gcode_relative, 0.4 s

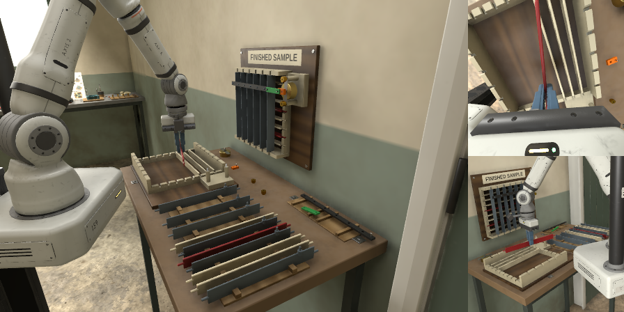R 316 354 99, 0 0 -100, 98 22 0, 4. Base. Camera 493 -622 423, 1 94 -34, 100 -2 -3

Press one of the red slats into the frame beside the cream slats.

G91 G1 X-16.2 Y38.8 Z-23.0 A0.0 B0.0 C12.6 S0.4
